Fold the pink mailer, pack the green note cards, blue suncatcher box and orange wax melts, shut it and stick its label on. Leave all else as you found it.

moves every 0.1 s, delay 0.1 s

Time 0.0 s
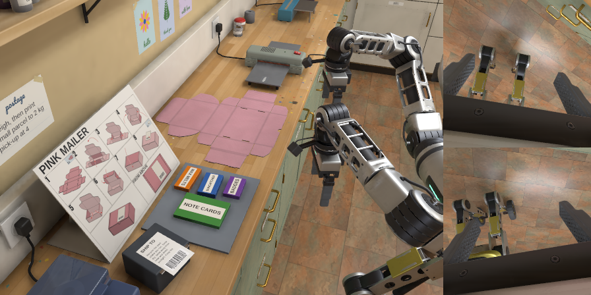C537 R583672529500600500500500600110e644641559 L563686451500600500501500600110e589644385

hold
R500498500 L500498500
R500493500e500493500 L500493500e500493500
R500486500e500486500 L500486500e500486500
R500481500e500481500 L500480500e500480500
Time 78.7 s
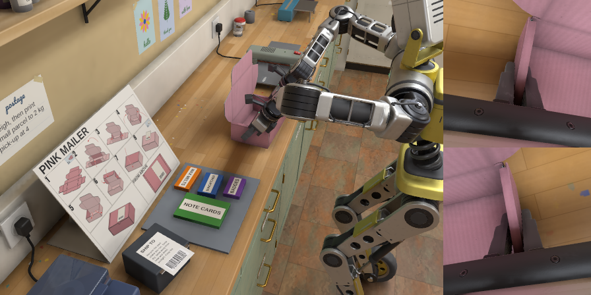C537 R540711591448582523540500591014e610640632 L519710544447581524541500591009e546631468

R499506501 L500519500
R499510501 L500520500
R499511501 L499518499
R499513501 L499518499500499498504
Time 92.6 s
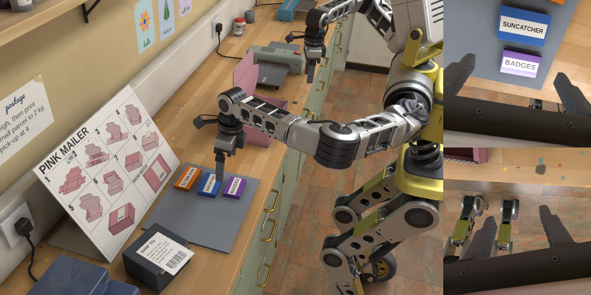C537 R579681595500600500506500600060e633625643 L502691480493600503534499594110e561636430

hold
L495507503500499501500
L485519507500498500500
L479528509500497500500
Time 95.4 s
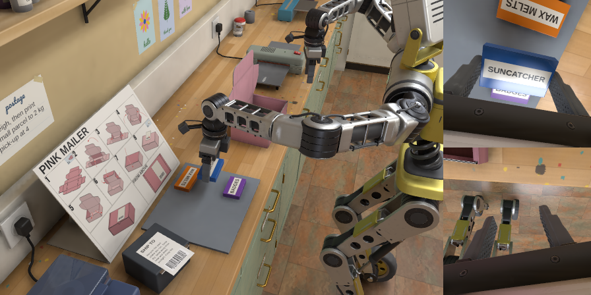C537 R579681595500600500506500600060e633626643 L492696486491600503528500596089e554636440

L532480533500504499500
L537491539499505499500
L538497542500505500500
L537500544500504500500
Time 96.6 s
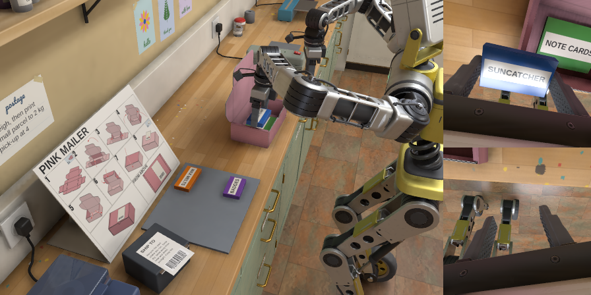C537 R579681595500600500506500600060e633626643 L531687540492600503540500592089e548626467

L523502549e503495547
L514501530
L505501510
hold
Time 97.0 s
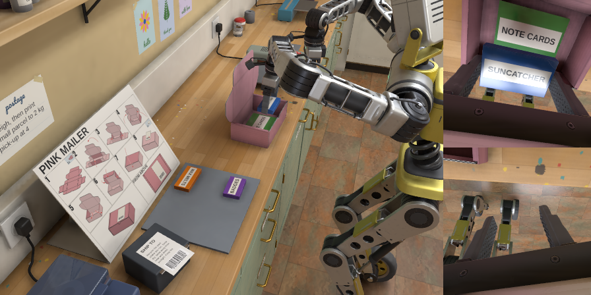C537 R579681595500600500506500600060e633625643 L541688559492600503540500592089e548624486

hold
hold
hold
L493506508
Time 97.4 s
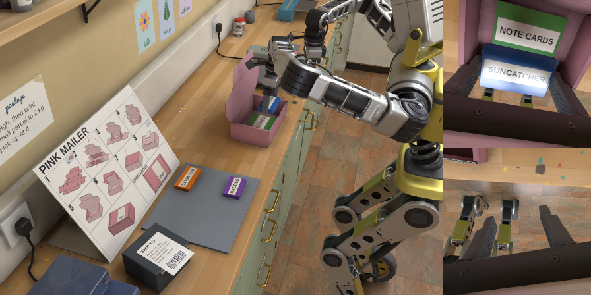C537 R579681595500600500506500600060e633625643 L541689559492600504540500592089e548624485

L486513516
L486519517
L490522513500501500500
L494525507
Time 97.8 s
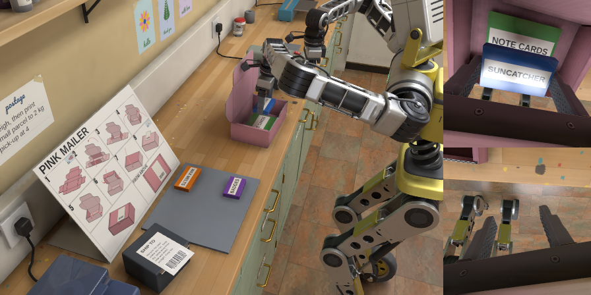C537 R579681595500600500506500600060e633625643 L536694564493600503540500592089e548628491

L498527502
L500526500
L500523500
L500519500
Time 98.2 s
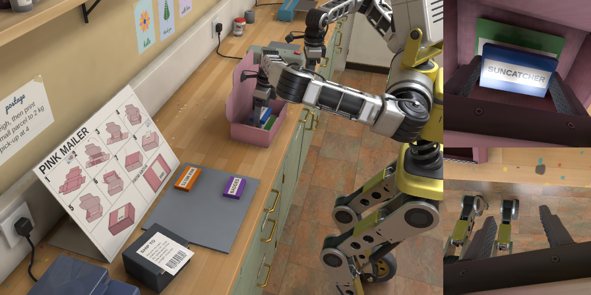C537 R579681595500600500506500600060e633625643 L535705566493600503541500591089e547634494

L500515499
L500508500
hold
hold
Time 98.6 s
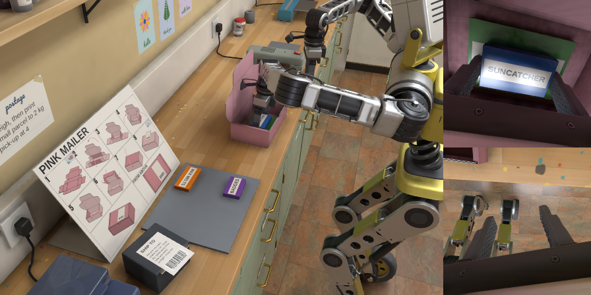C537 R579681595500600500506500600060e633625643 L535711566493600504541500591089e547638494

hold
L500500500500500500521
hold
hold
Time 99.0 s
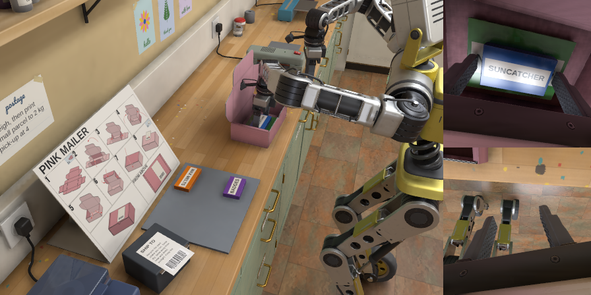C537 R579681595500600500506500600060e633625643 L535711566492600504541500591110e547638494

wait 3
L500498500
L500494500
L500484500
L500470500
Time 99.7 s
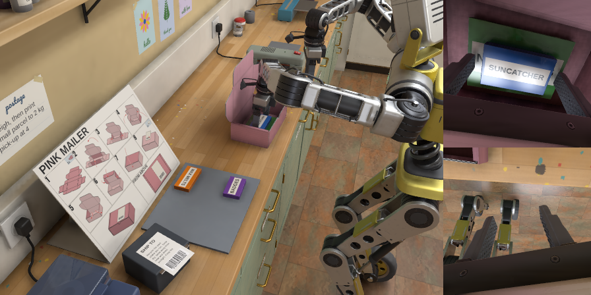C537 R579681595500600500506500600060e633625643 L535710566492600504541500591110e547637494

L499462496e504477493
L499462488e503477486
L496469476
L492477463500499501500
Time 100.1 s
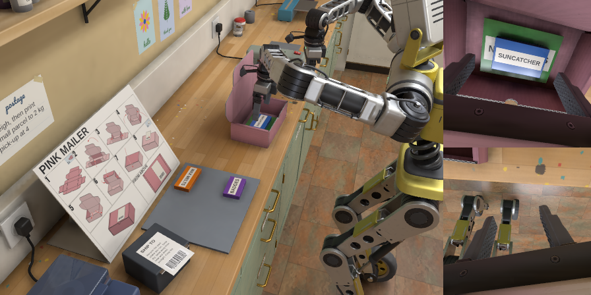C537 R579681595500600500506500600060e633626643 L535694562492600504541500591110e548628487

L486486452500498502500
L480494446501498502500
L477498443501498502500
L475500442500498503500e508502448
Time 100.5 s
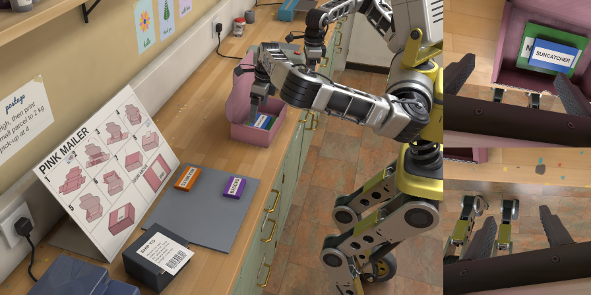C537 R579681595500600500506500600060e633626643 L528689541489599505539500592110e548627465

L475499443500497503500e511503451
L475499444501497503500e513507453
L471500445501498503500e514510458
L466502447501498503500e513511466
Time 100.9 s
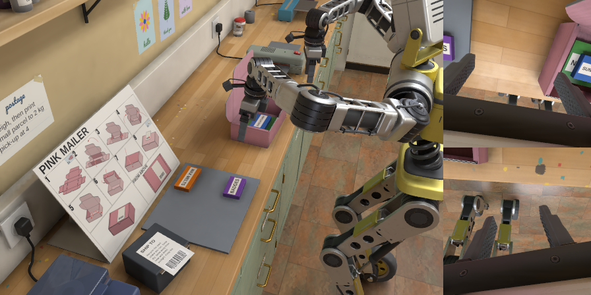C537 R579681595500600500506500600060e633625643 L518688520485599506535500594110e552628449

L460502453501498503500e510510476
L455503458501499503500
L451504463500500503500
L448504466500500503500
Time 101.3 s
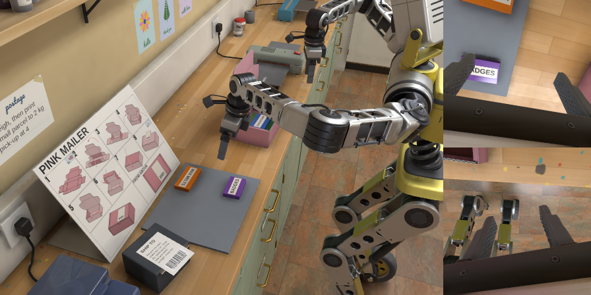C537 R579681595500600500506500600060e633626643 L501689499481598507534499594110e556633438

L458503475501500503500
L479501488
hold
hold
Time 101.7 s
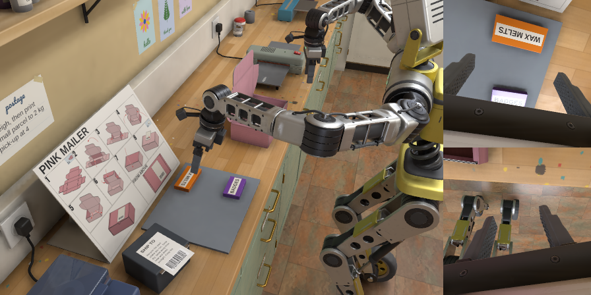C537 R579681595500600500506500600060e633626643 L485691488478597508534499594110e554636440

hold
hold
hold
L500500501
L500501501
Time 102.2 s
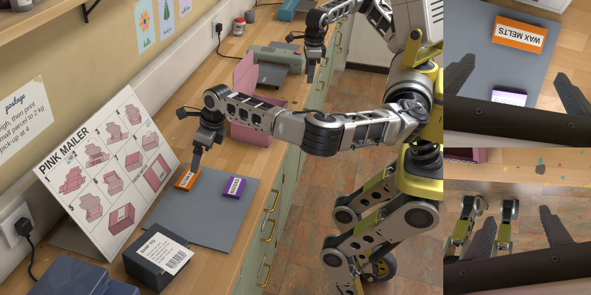C537 R579681595500600500506500600060e633626643 L485690489477597508534500594110e554636440

hold
hold
hold
L491513503
L481525507500501500500
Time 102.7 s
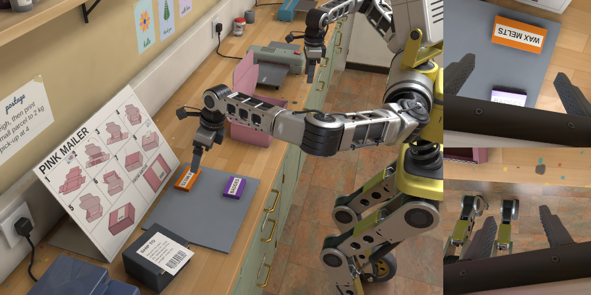C537 R579681595500600500506500600060e633626643 L484691489477597508534500594110e553636441

L477531508
L478530507500501500500
L485528505500501501500
L491525503
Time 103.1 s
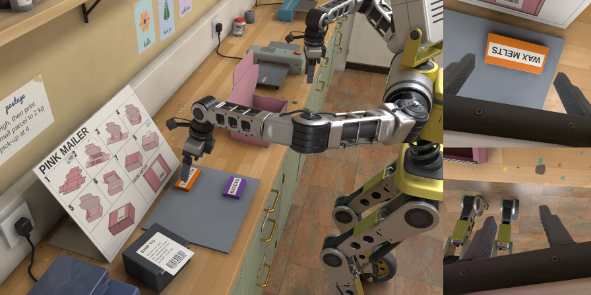C537 R579681595500600500506500600060e633626643 L476702492478597509535500594110e549641449

L496521501
L499518500e497505504
L500511500
L500504500
